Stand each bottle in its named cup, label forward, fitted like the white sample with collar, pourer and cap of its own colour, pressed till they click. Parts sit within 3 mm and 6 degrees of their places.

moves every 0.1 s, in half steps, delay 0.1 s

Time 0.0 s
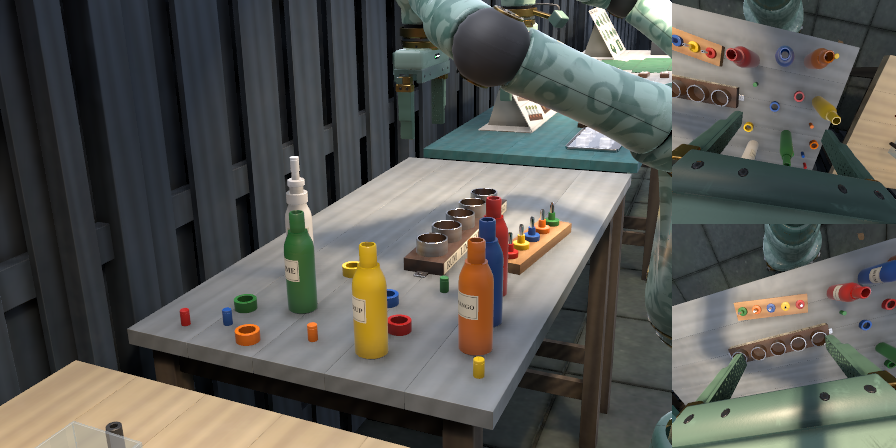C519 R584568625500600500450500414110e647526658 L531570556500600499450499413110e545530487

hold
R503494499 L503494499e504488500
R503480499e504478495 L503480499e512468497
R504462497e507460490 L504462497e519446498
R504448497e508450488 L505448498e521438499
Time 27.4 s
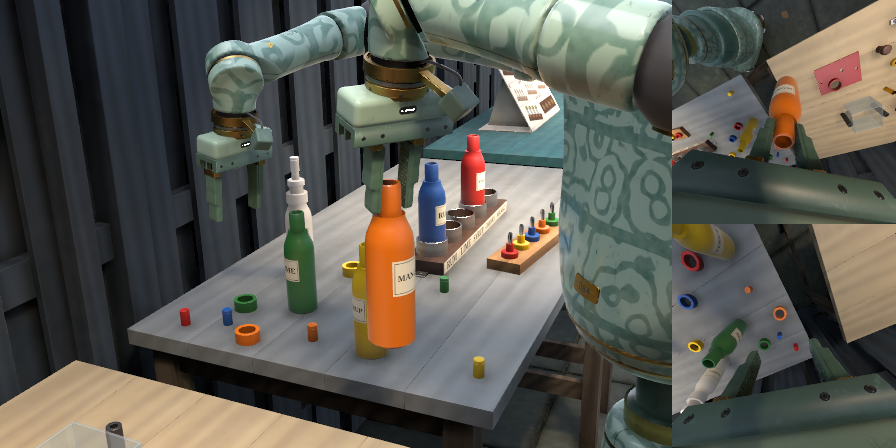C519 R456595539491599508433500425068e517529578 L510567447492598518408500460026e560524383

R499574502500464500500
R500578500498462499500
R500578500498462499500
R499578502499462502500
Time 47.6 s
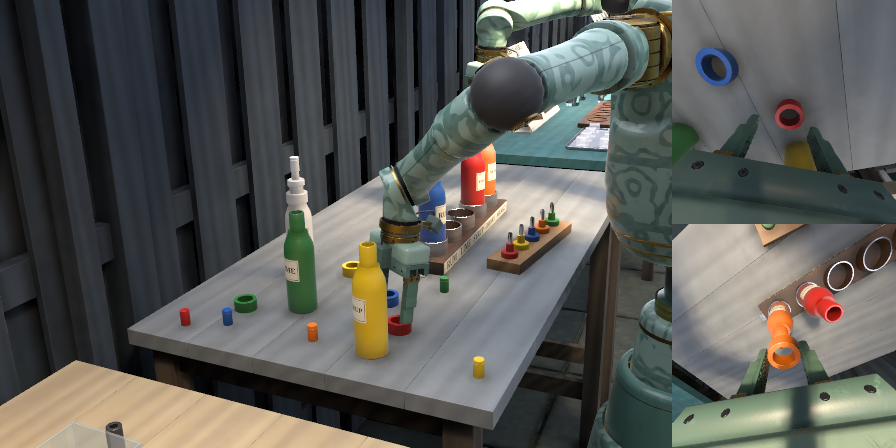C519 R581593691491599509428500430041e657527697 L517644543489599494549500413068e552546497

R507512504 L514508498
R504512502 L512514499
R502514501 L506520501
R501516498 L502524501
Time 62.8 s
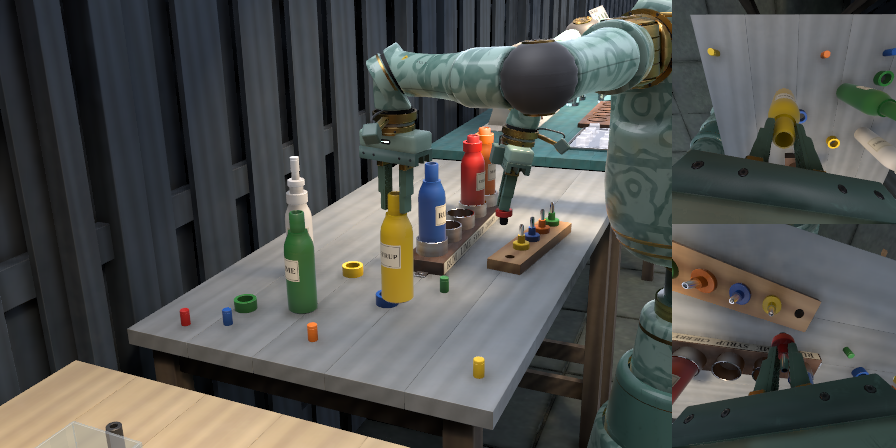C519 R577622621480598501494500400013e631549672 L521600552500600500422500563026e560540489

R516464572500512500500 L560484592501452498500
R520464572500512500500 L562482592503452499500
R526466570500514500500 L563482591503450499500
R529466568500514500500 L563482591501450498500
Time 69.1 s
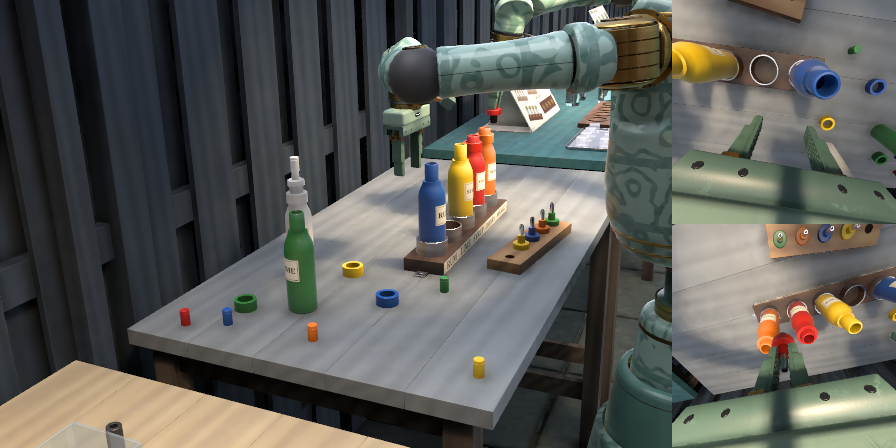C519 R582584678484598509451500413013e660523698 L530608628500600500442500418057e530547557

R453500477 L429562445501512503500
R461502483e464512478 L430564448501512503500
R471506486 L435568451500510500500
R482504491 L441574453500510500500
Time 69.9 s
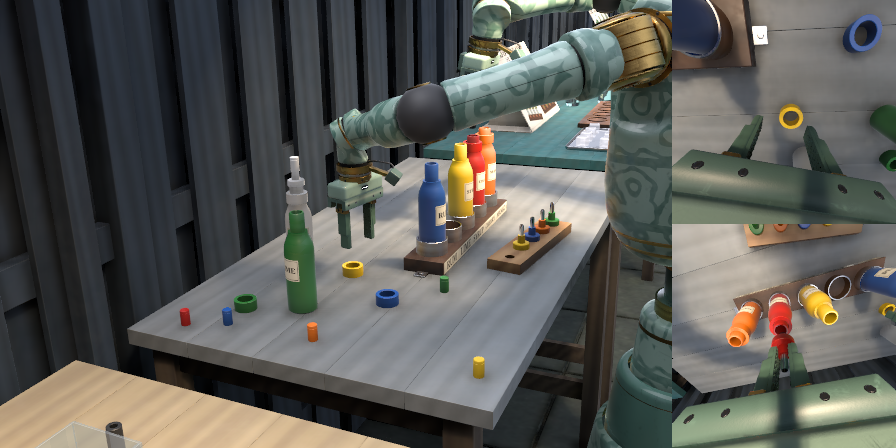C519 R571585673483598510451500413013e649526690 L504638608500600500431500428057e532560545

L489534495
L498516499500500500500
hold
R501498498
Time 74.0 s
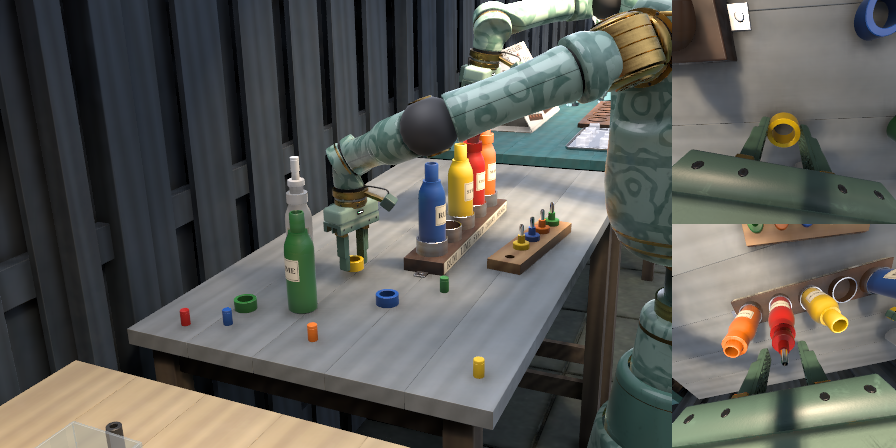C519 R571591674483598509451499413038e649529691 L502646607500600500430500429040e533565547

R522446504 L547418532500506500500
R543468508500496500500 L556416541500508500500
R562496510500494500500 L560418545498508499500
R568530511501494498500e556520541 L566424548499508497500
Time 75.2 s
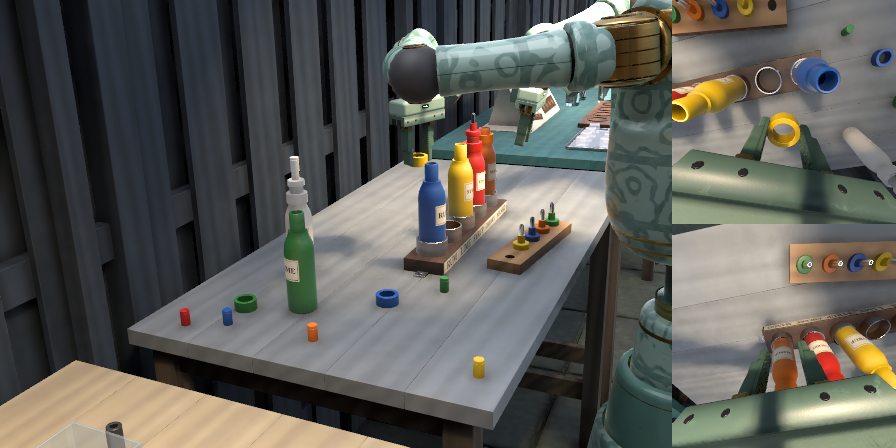C519 R602607679482598508458500409038e674536706 L539601635500600500419500441040e531546563

R558576508 L577456556500510500500
R552568508500496500500 L576476555501510498500
R544558506 L569494549501508498500
R531540504500498500500 L550510535500506500500
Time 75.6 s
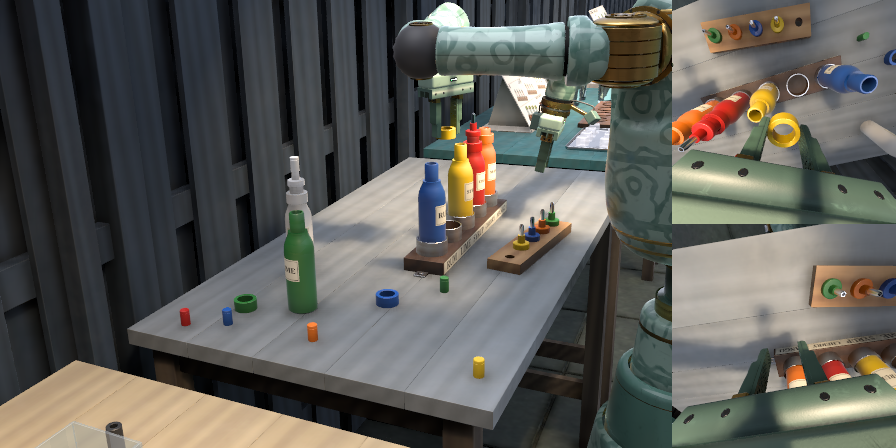C519 R614623681482598508461500408038e683544708 L555592647500600500415500447040e534540578

R521524502 L528516520
R509510500500498500500 L510512507
hold
hold
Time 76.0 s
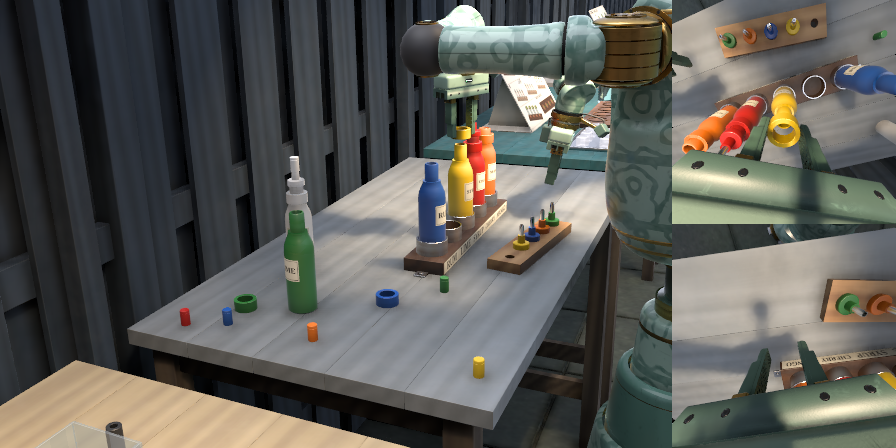C519 R618629682482598507462500407038e687548709 L562595652500600500414500449040e537540585

hold
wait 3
L499500497
hold
hold
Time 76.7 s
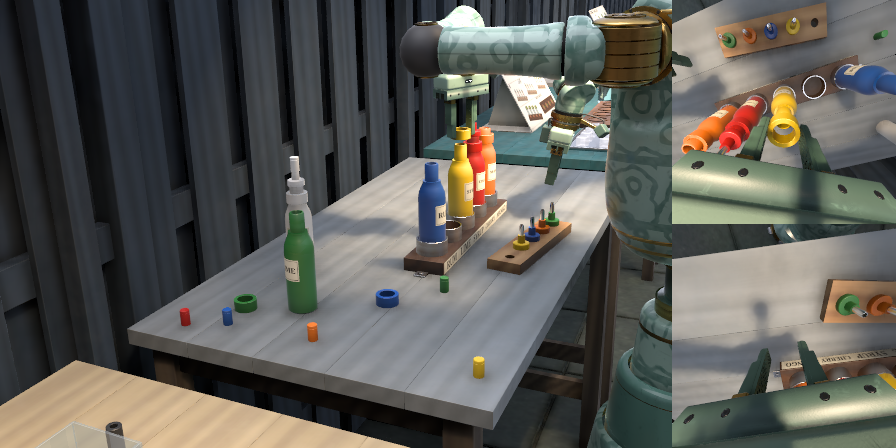C519 R618630682482598507463500407038e687548709 L562595652500600500414500449040e537541584

hold
L502504501
L502510501
L502516501
L500520500
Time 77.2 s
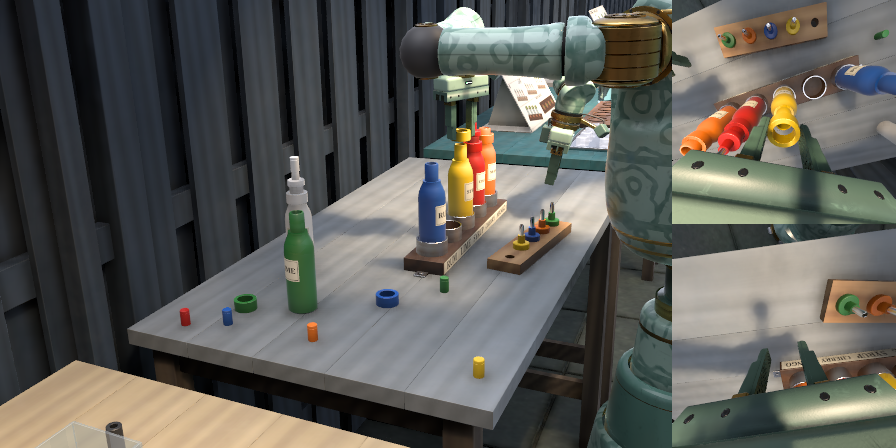C519 R618630682482598507463500407038e687548709 L562596652500600500414500449040e537541584

L501524498
L501526498
L500528500e499528497
L500532500
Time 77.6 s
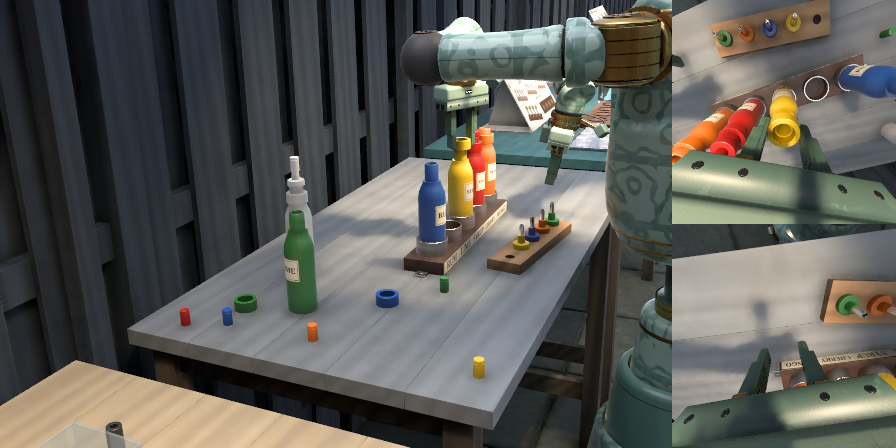C519 R618630682482598507463500407038e687548709 L562601652500600500414500449040e537544584

L500528500
L501516498
L501508498
hold
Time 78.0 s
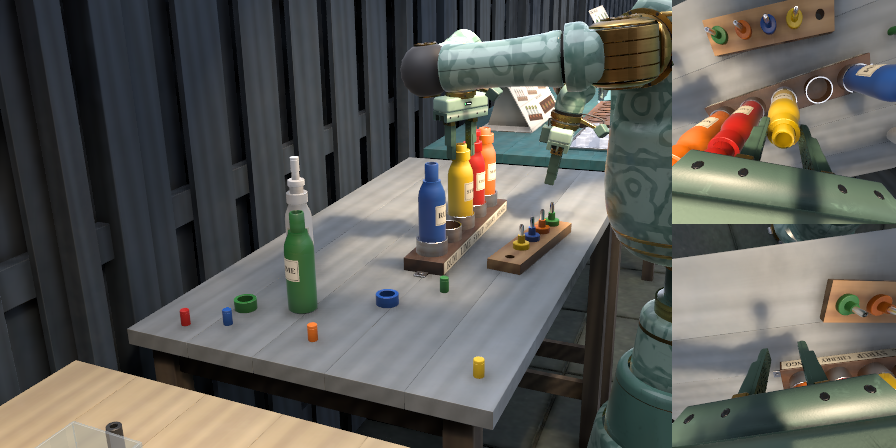C519 R618629682482598507462500407038e687548709 L562606652500600500414500449040e537549584

hold
hold
L500500500
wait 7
L500500500500500500517
hold
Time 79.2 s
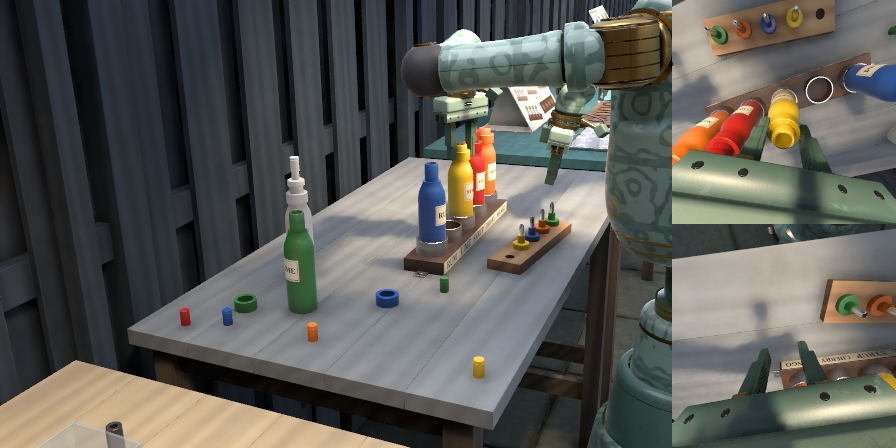C519 R618630682482598507463500407038e687548709 L562606652500600500414500449040e537549584

hold
hold
L501496498
R500498496 L501488498
R497498492 L501476498
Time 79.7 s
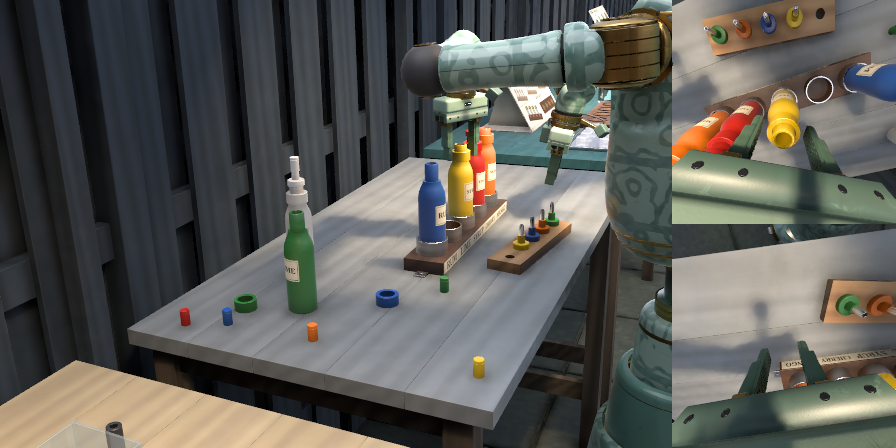C519 R618630682482598507463500407038e687548709 L562606652500600500414500449057e537549584

R494498486 L501456498
R490498480 L498440495500502500500
R487496472500498500500 L486442484500510500500
R484494465 L472458471500518500500
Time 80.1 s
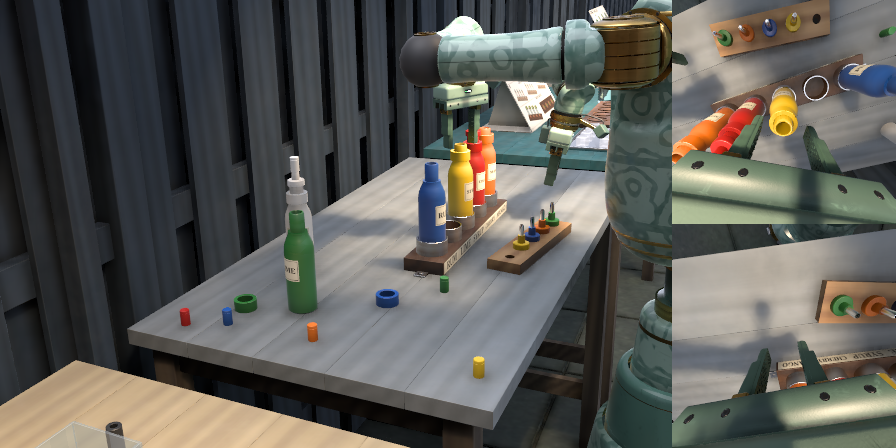C519 R617629679482598507462500407038e685548709 L562598652500600500414500450057e537544584

R479492456500498500500 L452478452500528500500
R475492450500496500500 L437492438500536500500
R475492446500496500500 L427500426500542500500
R474494445500496500500 L422500422500546500500
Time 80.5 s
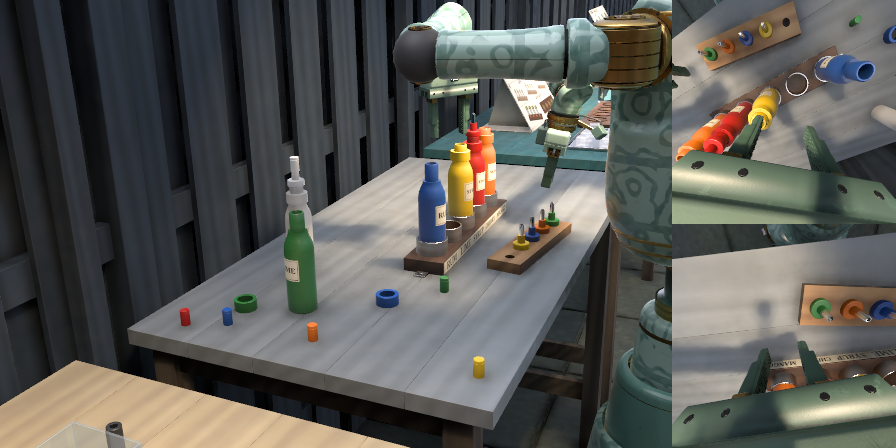C519 R613628671482598507464500407038e677548707 L553592643500600500406500467057e533542573

R472496444500496500500 L421500421499548502500
R473496442500496500500 L421500421499548502500
R473496442 L421500421499548502500e498522421
R474498445500496500500 L421502421499548502500e503522421
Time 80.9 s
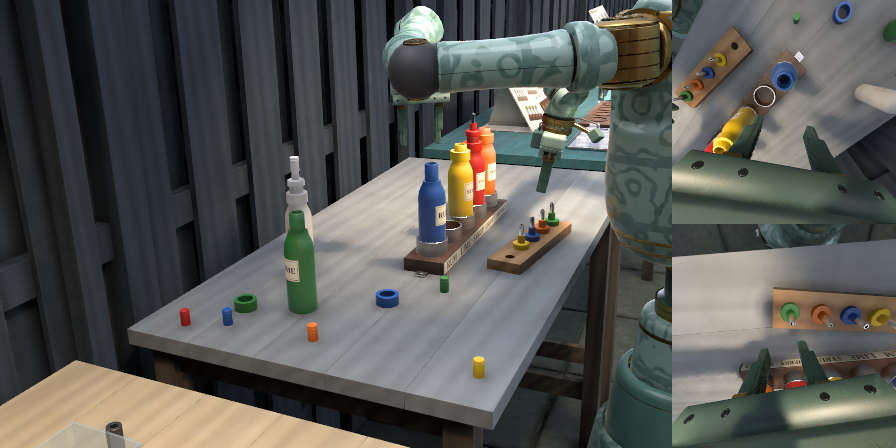C519 R606627657482598507467500406038e663549701 L534592625501600501400501505057e530547550

R472498444 L421506421499548502500
R473498442500496500500 L421508421499548502500
R473500442 L421510421499548502500
R474500445499496502500 L421510421499548502500
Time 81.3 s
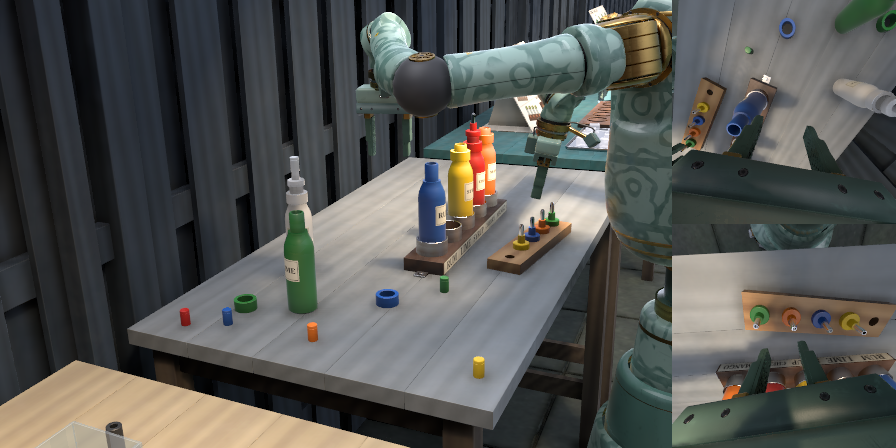C519 R601627647482598506469500405038e654550696 L519593610501600501406500535057e531549539

R474498445499496502500 L421512421499548502500
R472498444500496500500e458514462 L422512422499548502500
R473500442500496500500 L422512422499546502500
R474500445500496500500 L421512421499546502500
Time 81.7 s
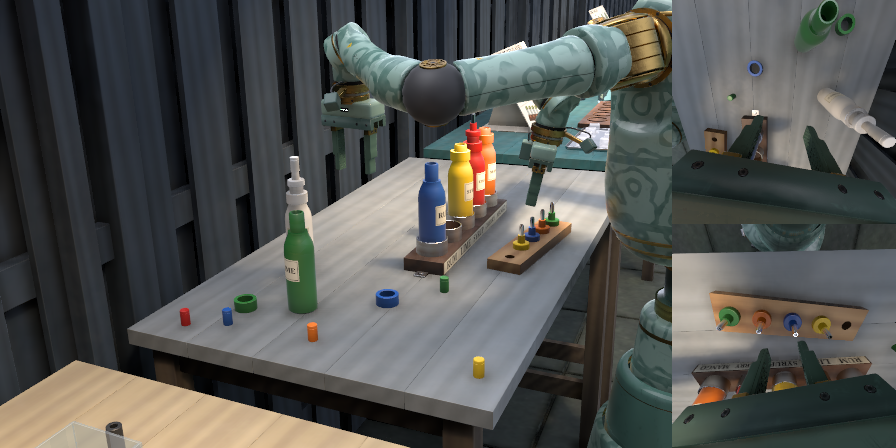C519 R595627635482598506471500404038e645552688 L503596593501600500424501565057e533550529

R475500450 L422512422499548502500
R478502454499498502500 L425512426501548503500
R484506463499498502500 L432514434501542503500
R488510474 L446516447499532502500
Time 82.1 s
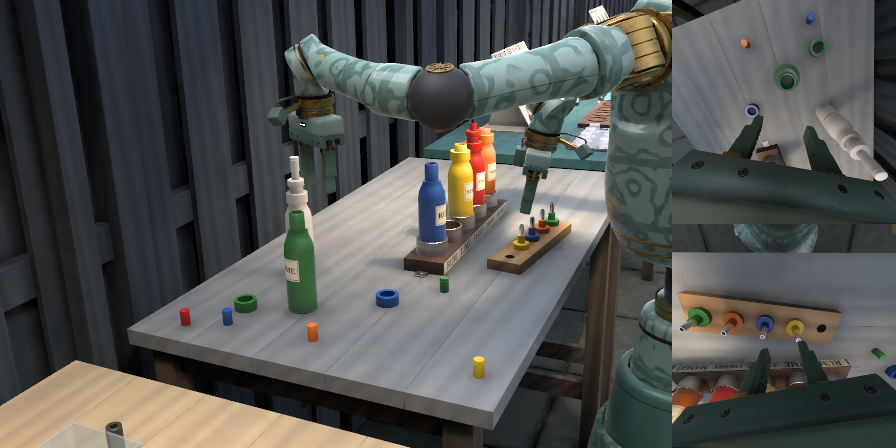C519 R589627624482598505473500404038e637554679 L486599577501600500451500587057e535551524

R491510487500498500500 L465520467499520502500
R497508492 L482522487499512502500
L495514497
hold
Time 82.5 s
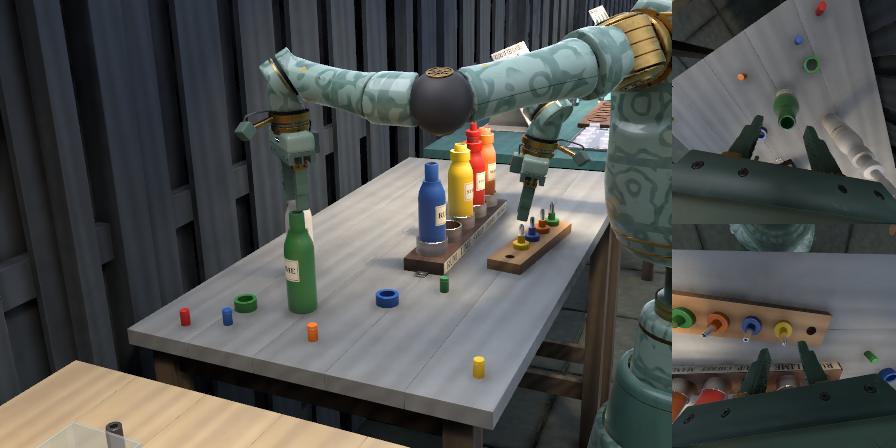C519 R587630620482598505475500403038e635555676 L478603569501600500467501594057e535552525

hold
R500500500
hold
R500502500 L500502500
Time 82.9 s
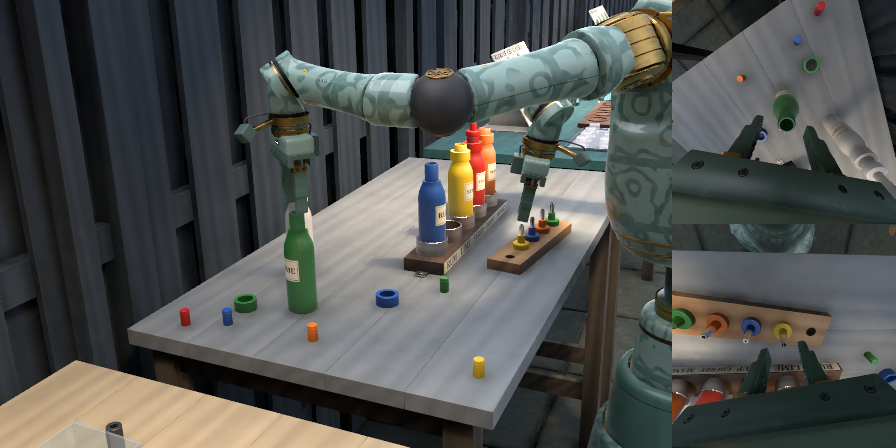C519 R587630620481598505475500403038e635556676 L478603569501600500467501594057e535552525

R500516500 L502512501
R497532501 L503526504
R496546500 L500536504
R496548500 L501538503
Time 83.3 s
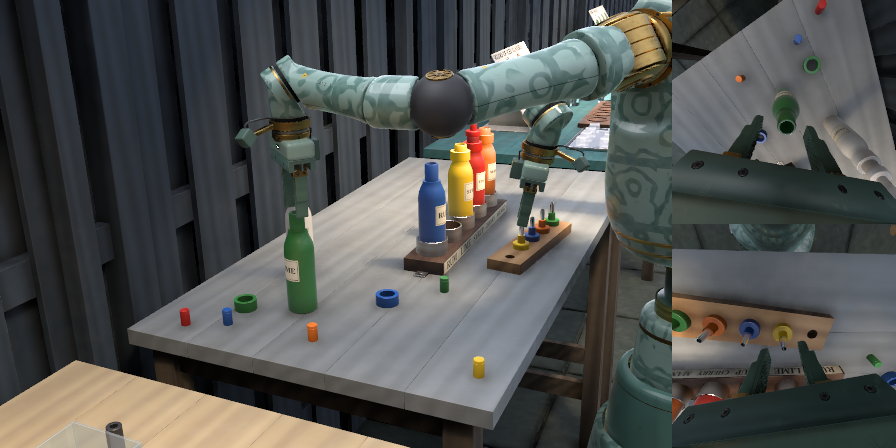C519 R587634621482598505475500403038e635559674 L478607569501600500467501594057e535554525

R500540500 L502530501
R503526499 L502520501
R503512499
hold
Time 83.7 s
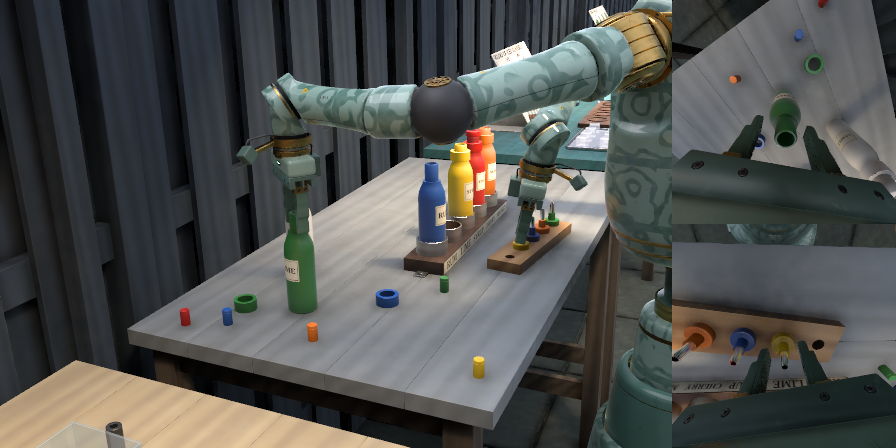C519 R587642621482598505475501403038e635563673 L478613569501600500467501594057e535556526

hold
R500500500500500500462 L501500498500500500460
L501500498500500500460
L500498500500500500460
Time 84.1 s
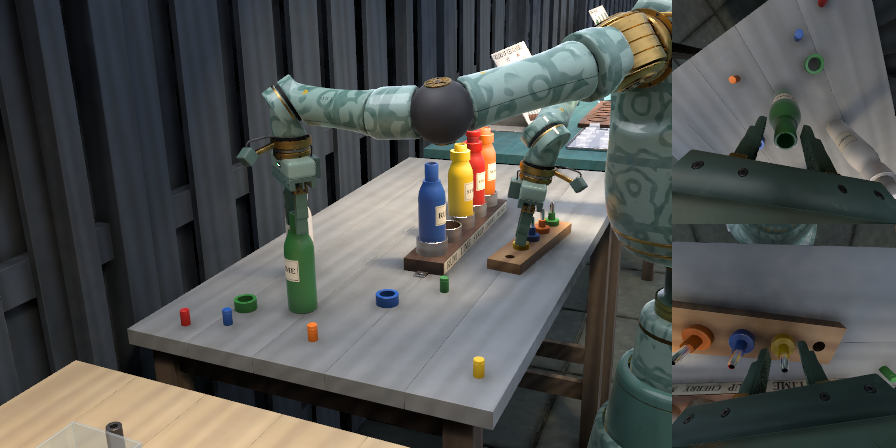C519 R587642620482598505475500403024e635563673 L478613569501600500467501594033e535556526

L502498501500500500475
R500498500 L502496501
R500492500e505504504 L503486499
R502484501e504498506 L504474502502498501500
R503470499 L508456506502494501500
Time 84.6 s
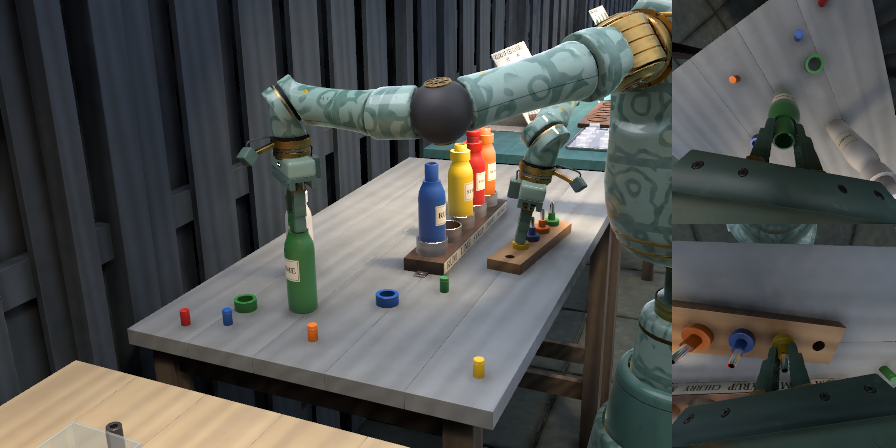C519 R586642621482598505475501403013e635563673 L478613569501600499467501594026e535556526

R503458499 L519446516500488500500
R502442501 L537456534500476500500
R502430501 L552472552500462500500
R502424505 L566480570501452498500
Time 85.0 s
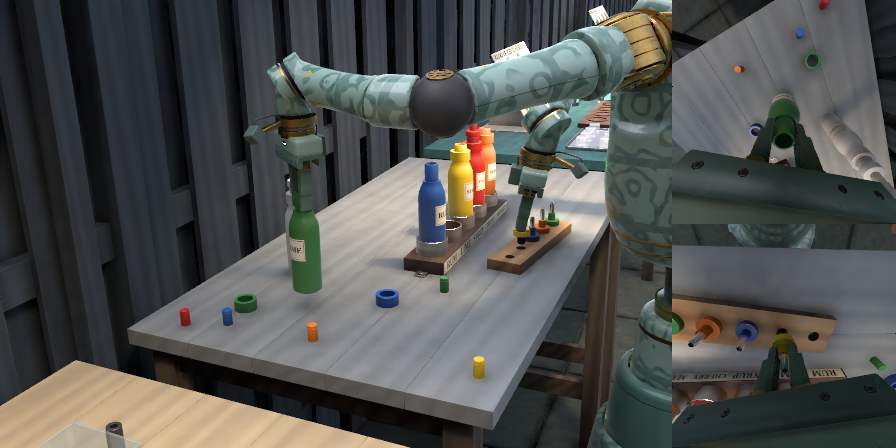C519 R587633620481598505475500403013e635558675 L482604573500600500458500591026e535553524

R505424513 L571482582501446498500
R512432530500502500500e518460531 L572482591501444498500
R517442548500504500500 L567480595501442498500
R521450562500506500500 L563480600501442498500
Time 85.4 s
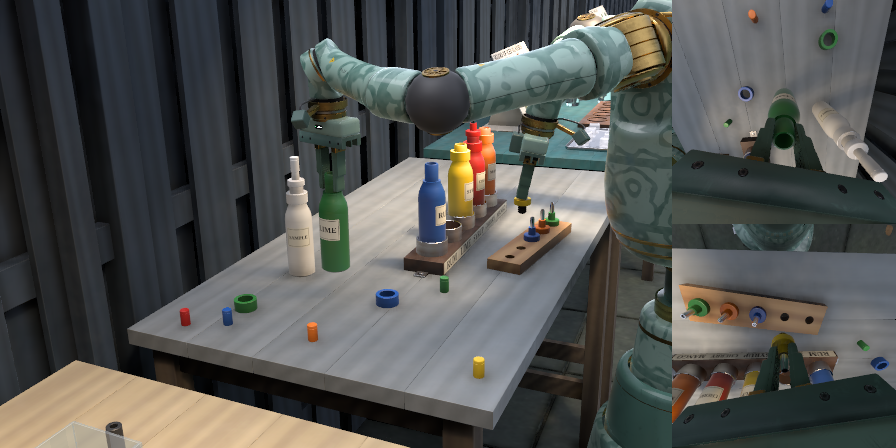C519 R587618623481598505474500403013e636548680 L495601589500600500427500569026e534552528

R523454567500506500500 L557480601501442498500
R524454570501506498500 L556480601501442498500
R524454570501506498500 L557480597500442500500
R524452570 L566480592500442500500
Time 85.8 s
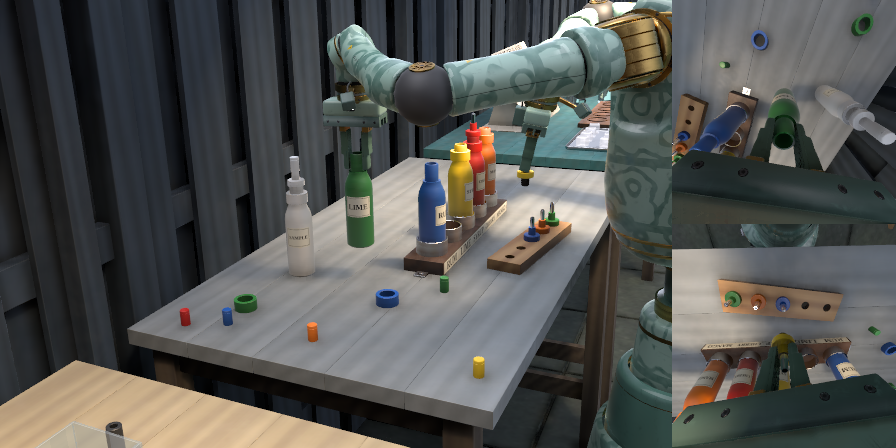C519 R592607637481598506470500404013e646540690 L507597610501600500406501533026e531552542

R524452570500504500500 L578480582503442499500
R524454570501506498500e555476533 L590480566503442499500
R523454567501506498500 L601484549501442498500
R521454566500506500500 L608488535501442498500
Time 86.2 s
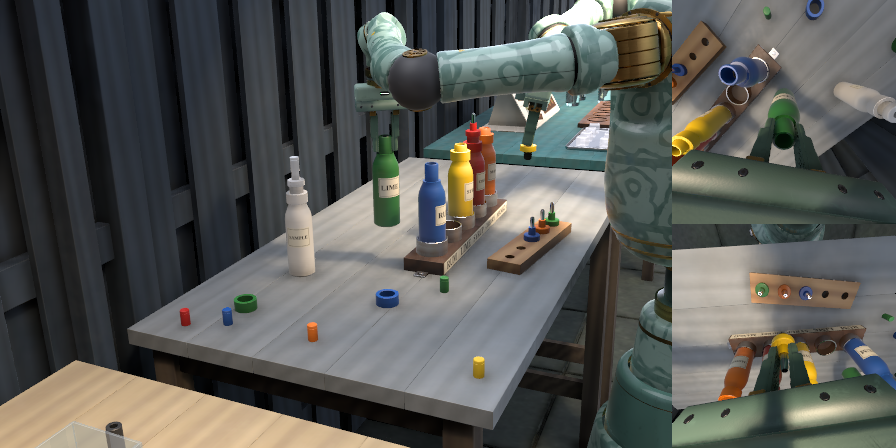C519 R597598652482598506467500406013e658534698 L523594627500600500400500491026e530548556

R522456564500506500500 L608494521501444498500
R519460556 L599498511499450497500
R516468545503504499500 L581504504499460497500
R509478531 L551510500501474498500
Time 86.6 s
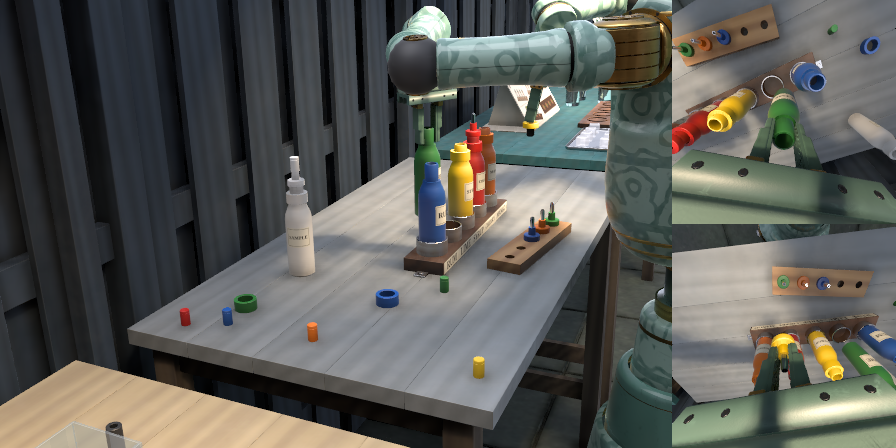C519 R601588665482598506464499407013e669529703 L544593633500600500412500453026e530543562

R505486518500502500500 L529516501501486498500
L512510499500494500500
R502498501
L501496498500500500500
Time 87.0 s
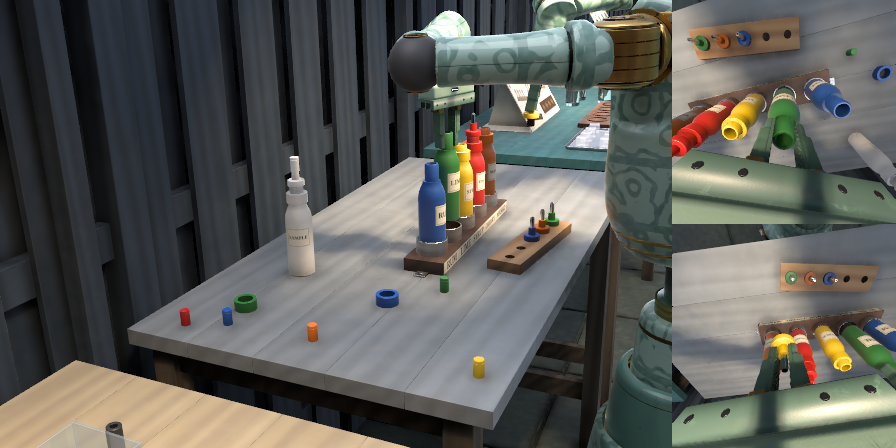C519 R602585670482598507462500407013e673527705 L552596634500600500419500442026e531543564

hold
L500498500
L500504500
L501510498
